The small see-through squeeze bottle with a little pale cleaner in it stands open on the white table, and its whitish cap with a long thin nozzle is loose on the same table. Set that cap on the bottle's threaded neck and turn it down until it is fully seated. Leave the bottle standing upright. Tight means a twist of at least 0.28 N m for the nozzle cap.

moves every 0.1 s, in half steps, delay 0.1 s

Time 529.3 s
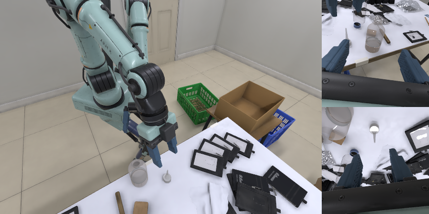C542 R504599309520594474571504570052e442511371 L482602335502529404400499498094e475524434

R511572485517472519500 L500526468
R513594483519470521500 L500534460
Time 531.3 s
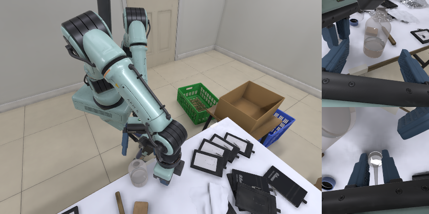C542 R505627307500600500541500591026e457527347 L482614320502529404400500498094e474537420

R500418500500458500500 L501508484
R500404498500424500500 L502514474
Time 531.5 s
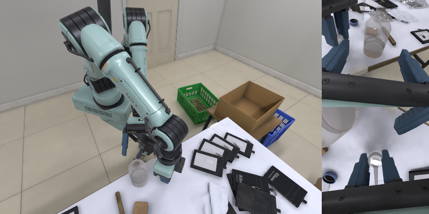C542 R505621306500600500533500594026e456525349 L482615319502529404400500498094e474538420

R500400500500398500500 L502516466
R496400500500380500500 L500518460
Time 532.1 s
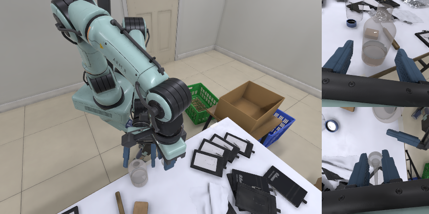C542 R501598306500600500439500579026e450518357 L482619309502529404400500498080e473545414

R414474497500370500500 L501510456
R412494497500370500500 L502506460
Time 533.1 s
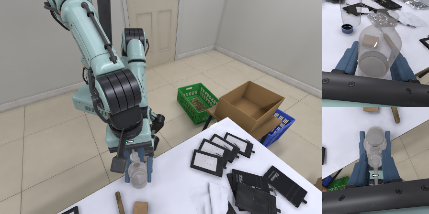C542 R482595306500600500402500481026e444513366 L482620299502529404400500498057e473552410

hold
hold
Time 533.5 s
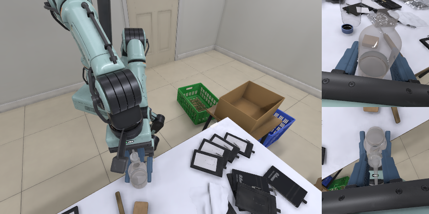C542 R482595306500600500402500481026e444513366 L482620299502529404400500498057e473552410

R500522492
R500528492
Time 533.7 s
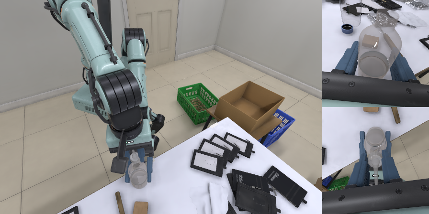C542 R482596306500600500402500481026e444513366 L482620299502529404400500498057e473552410

R500528494
R500522498
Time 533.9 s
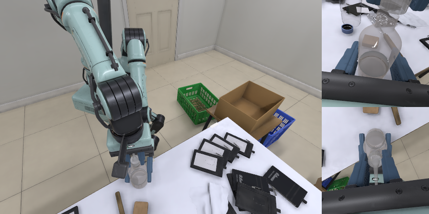C542 R482599305500600500402500481026e444514364 L482620299502529404400500498057e473552410

R500518500500502500500
R500512500500516500500
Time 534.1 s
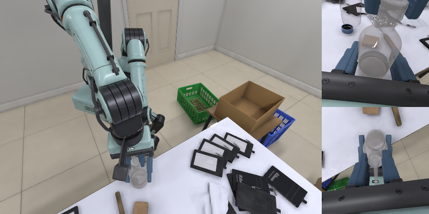C542 R482601305500600500402500481026e445514363 L482620299502529404400500498057e473552410

R500506500500534500500
R502504500500564500500
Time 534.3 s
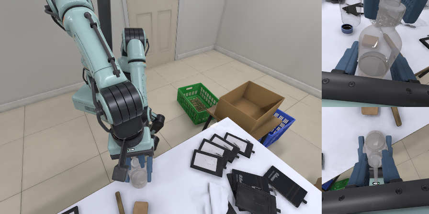C542 R482601305500600500401500488026e445514363 L482620300502529404400500498057e473552410

R502504500500590500500
R502504500500616500500
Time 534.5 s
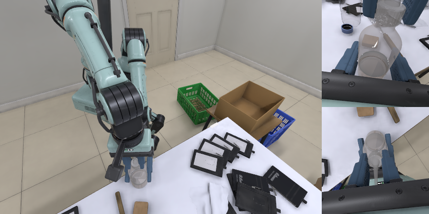C542 R482601305499600500400499510026e445514363 L482620300502529404400500498057e473552410

R500504500500632498500
R500504500500640498500
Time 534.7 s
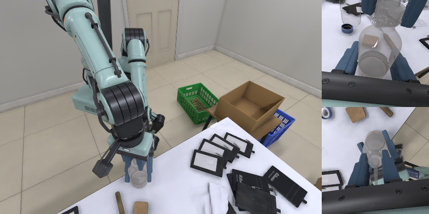C542 R482601305499600500410499544026e445514363 L482620300502529404400500498057e473552410

R502504500500644498500
R502504500500644500500
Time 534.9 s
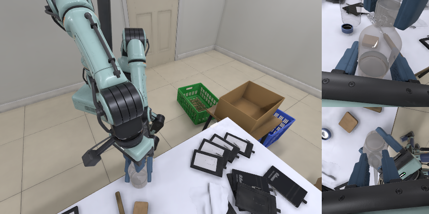C542 R482601305500600500435499576026e445514363 L482620300502529404400500498057e473552410

R502504498500646500500
R502504498498646500500
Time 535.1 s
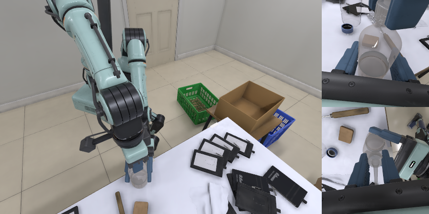C542 R482601305500600501471499596026e445514363 L482620300502529404400500498057e473552410

R502504498498646500500
R502504498498646500500
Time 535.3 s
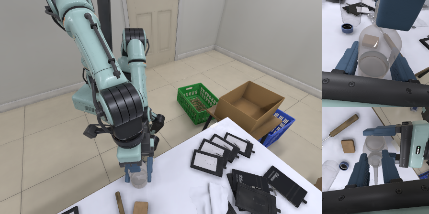C542 R482602305500600501512499599026e445514363 L482620300502529404400500498057e473552410

R500504498498644500500e508500504
R500504496498644500500
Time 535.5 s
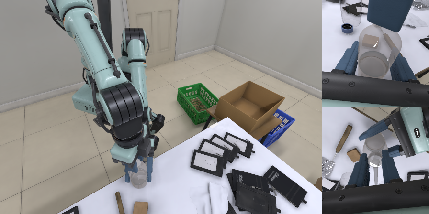C542 R482602305500600501542499591026e445514363 L482620300502529404400500498057e473552410

R500504496498644500500
R500504496500646502500
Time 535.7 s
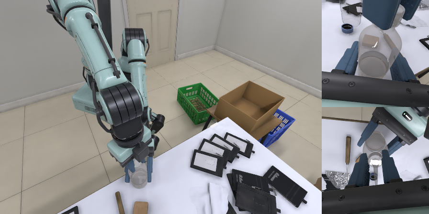C542 R482602305500600501574499567026e446514364 L482620299502529404400500498057e473552410

R500504496500646502500
R500504496500646502500
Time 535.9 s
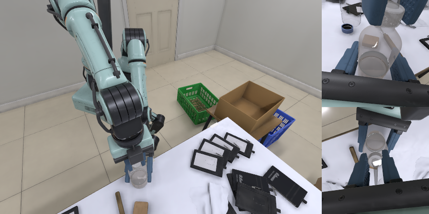C542 R482602305500600501598499522026e446514364 L482620299502529404400500498057e473552410

R498504498498646502500
R498504498498646502500
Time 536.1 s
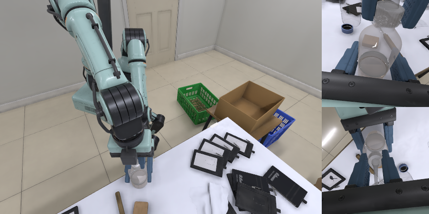C542 R482602305501600501598500481026e446514364 L482620299502529404400500498057e473552410

R498504498500646502500
R498504498500646502500
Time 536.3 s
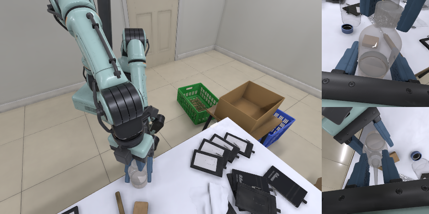C542 R482602305501600500582500443026e446514364 L482620299502529404400500498057e473552410

R498504498500644502500
R496504498500644502500
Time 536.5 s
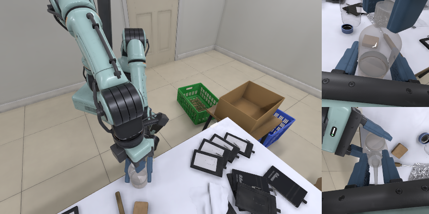C542 R482602305500600500552500415026e446514364 L482620299502529404400500498057e473552410

R496504500500644500500
R496504500502646500500
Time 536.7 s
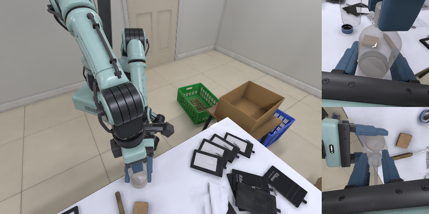C542 R482602305500600500514500401026e446514364 L482620299502529404400501498057e473552410

R498504500502644500500
R498504500502630502500
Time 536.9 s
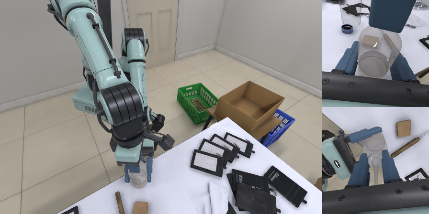C542 R482602305501600500473500404026e446514364 L482620299502529404400501498057e473552410

R498504500502608502500
R498504500502570500500
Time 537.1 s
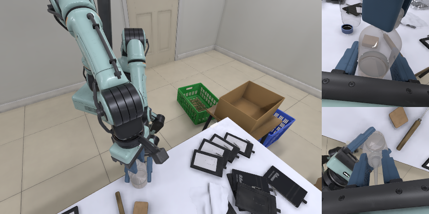C542 R482602305500600500449500414026e446514364 L482620299502529404400501498057e473552410

hold
hold
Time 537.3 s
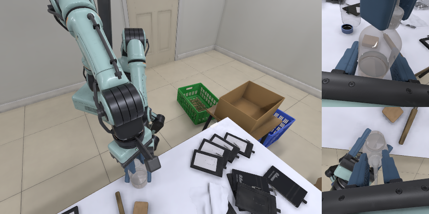C542 R482602305500600500433500426026e446514364 L482620299502529404400501498057e473552410

R500502502500504500500
hold
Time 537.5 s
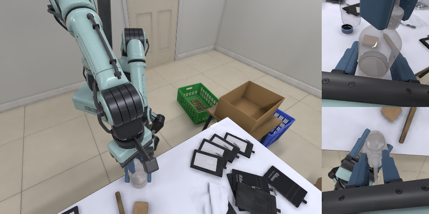C542 R482602305500600500431500428026e446514364 L482620299502529404400501498057e473552410

hold
hold
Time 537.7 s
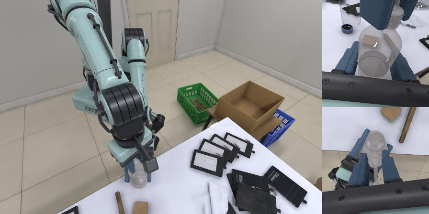C542 R482602305500600499431499428026e446514364 L482620300502529404400501498057e473552410

R498502500502500500516
R498500500502496500500
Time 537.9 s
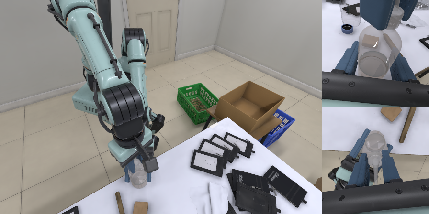C542 R482602305500600499431499428026e446514364 L482620300502529404400501498057e473552410

R498500500502468500500
R500498498500434500500
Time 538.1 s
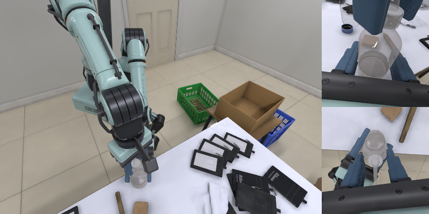C542 R482602305500600500431500427042e446514364 L482620300502529404400500498057e473552410

R500500500500398500500
R500500500500378500500
